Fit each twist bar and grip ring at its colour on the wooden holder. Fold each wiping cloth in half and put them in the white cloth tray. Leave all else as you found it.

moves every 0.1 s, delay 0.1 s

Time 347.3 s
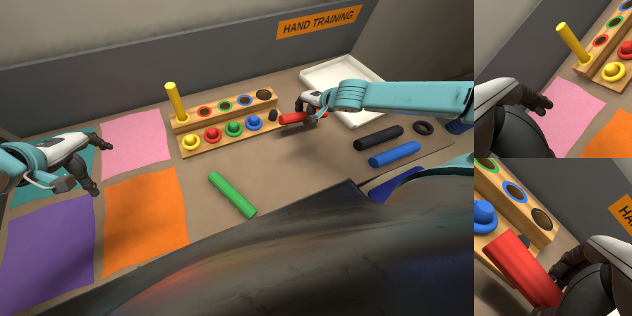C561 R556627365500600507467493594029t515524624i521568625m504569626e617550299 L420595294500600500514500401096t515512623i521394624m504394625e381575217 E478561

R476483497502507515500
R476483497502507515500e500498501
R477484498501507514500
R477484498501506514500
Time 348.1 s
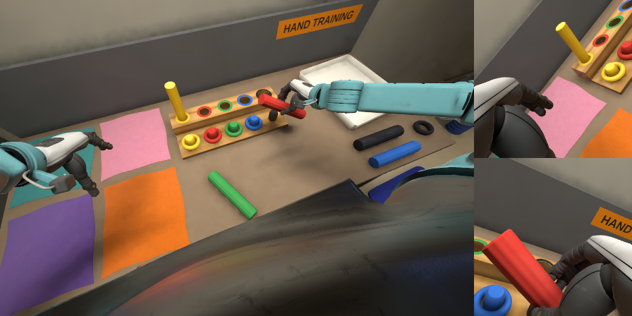C561 R535613363462591514493481598029t515524624i521568625m504569625e616551299 L420595294500600500514500401096t515512623i521394624m504394625e381575217 E478561

R475491501502506514500
R474492502502507514500
R474494502501507514500
R474496502501506515500
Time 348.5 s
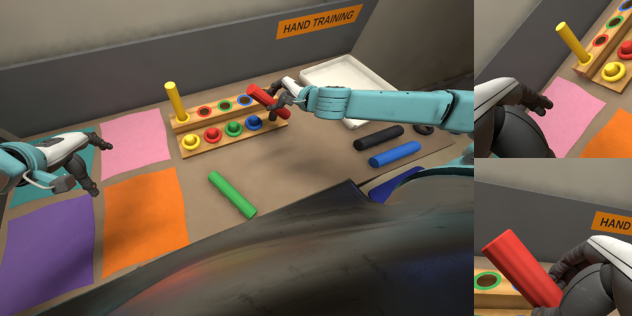C561 R525609363447582519504480598029t515524624i521568625m504569625e613558301 L420595294500600500514500401096t515512623i521394624m504394625e381575217 E478561

R474498503501506514500
R473499504501507514500e481526504
R473498505502507514500e479527503
R472499504502507514500e477529500
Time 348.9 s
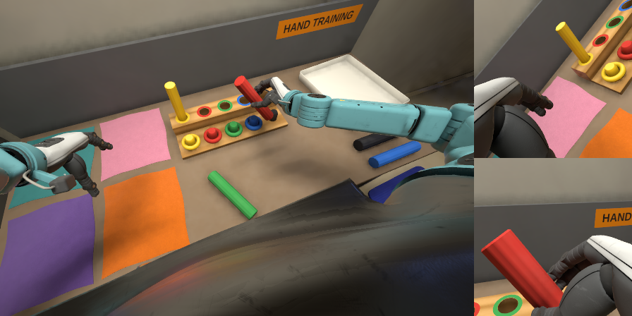C561 R511608365431568527520482596029t515524624i521568625m504569625e606569302 L420595294500600500514500401096t515512623i521394624m504394625e381575217 E478561

R472500504501507515500e475531498
R472499504502507515500e473530497
R473499504502507514500e472530496
R472499504501506514500e470528494
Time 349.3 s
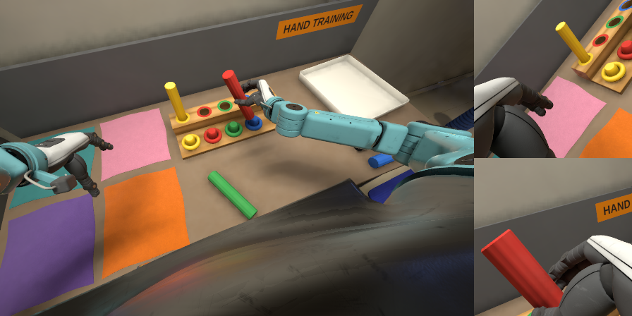C561 R499607367422551536533486593029t515524624i521568625m504569625e596582302 L420595294500600500514500401096t515512623i521394624m504394625e381575217 E478561

R472499504501506514500e467527493
R472499504502507514500e465525492
R471499505502507514500e461527487
R468500506501506514500e453529481
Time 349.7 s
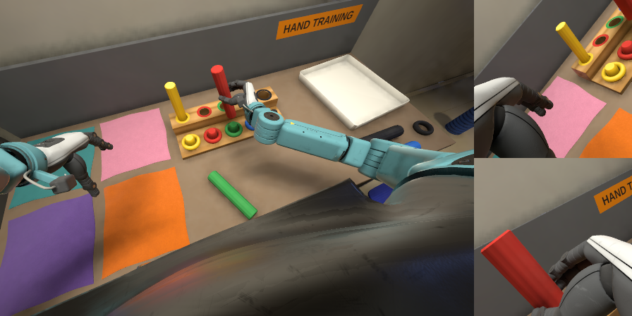C561 R488606369417536543543491590029t515524624i521568625m504569625e582593299 L420595294500600500514500401096t515512623i521394624m504394625e381575217 E478561

R467502509501506513500e447526478
R468504512501504508500e448518482
R471506514500502504500e456508492
R478505513
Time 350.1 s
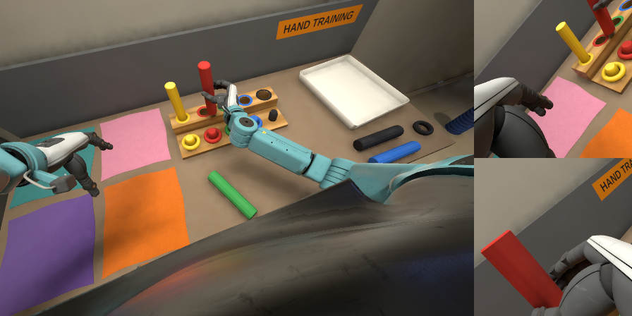C561 R473606373416518551552500585029t515524624i521568625m504569625e561603291 L420595294500600500514500401096t515512623i521394624m504394625e381575217 E478561

R484504510
R492502506
hold
hold
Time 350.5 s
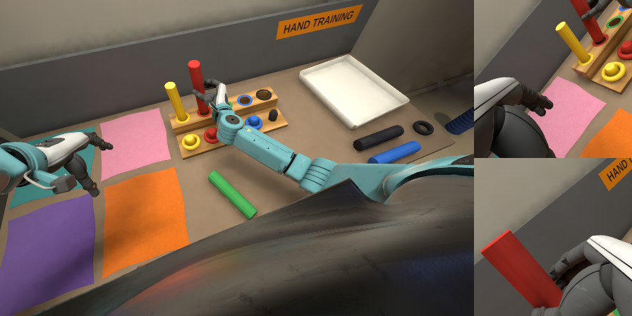C561 R465608377416517552552501585029t515524624i521568625m504569625e551603291 L420595294500600500514500401096t515512623i521394624m504394625e381575217 E478561

hold
R500500500
R500502501500500499500
R500504501499500499500
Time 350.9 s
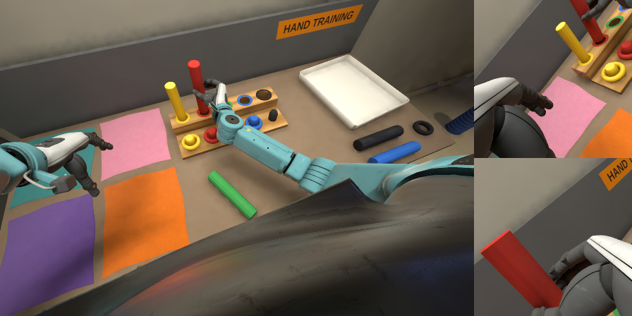C561 R465609378416517552552500585029t515524624i521568625m504569625e551603291 L420595294500600500514500401096t515512623i521394624m504394625e381575217 E478561

R500505501499500499500
R500505501
R500504500
R500505500
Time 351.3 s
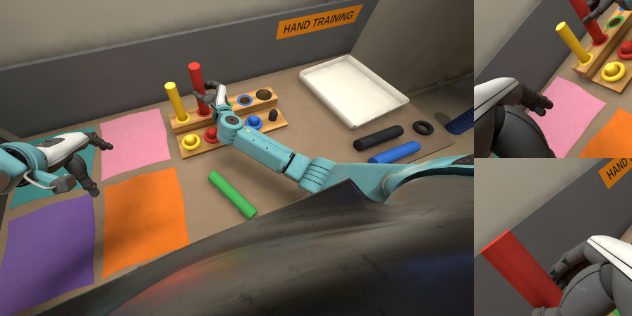C561 R465611378416519551552500585029t515524624i521568625m504569625e551603291 L420595294500600500514500401096t515512623i521394624m504394625e381575217 E478561

R500506500
R500505500t504530490i499480494
R500504500
R501505500
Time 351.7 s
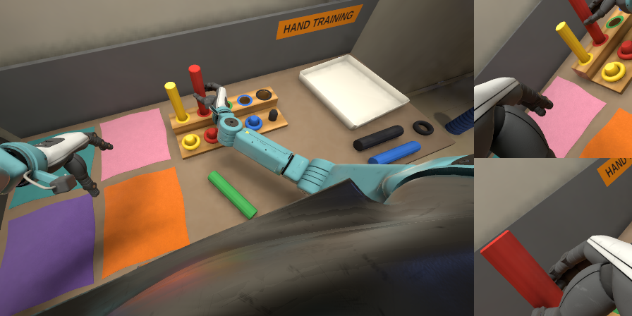C561 R465613378416519551552500585029t515524624i521568625m504569625e550603291 L420595294500600500514500401096t515512623i521394624m504394625e381575217 E478561

R501506500
R500505500
R500505499
R500505499
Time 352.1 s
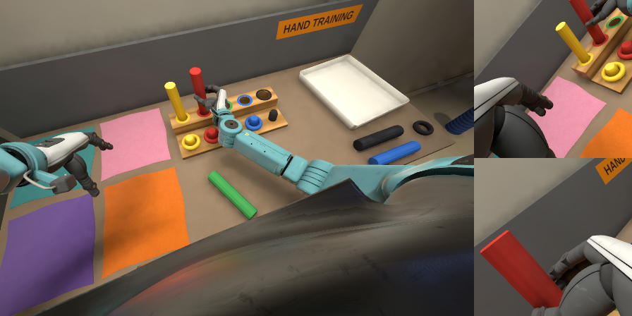C561 R465615378416519552553501585029t515524624i521568626m504569625e550604290 L420595294500600500514500401096t515512623i521394624m504394625e381575217 E478561

R500505500
R500505500
R500505500
R500505500
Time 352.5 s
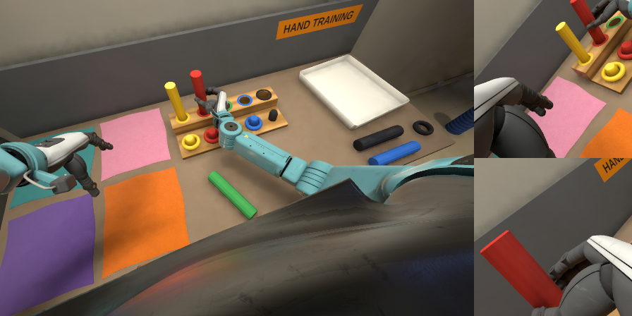C561 R465617378416519551552500585029t515524624i521568626m504569625e549604289 L420595294500600500514500401096t515512623i521394624m504394625e381575217 E478561

R500505500
R500505500
R500505499
R500505499
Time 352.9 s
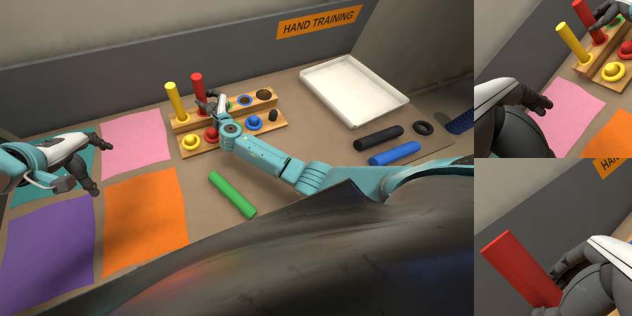C561 R465620378416519551553501585029t515524624i521568626m504569625e548604289 L420595294500600500514500401096t515512623i521394624m504394625e381575217 E478561

R500505500
R500505500
R500505500
R500505500e501499503
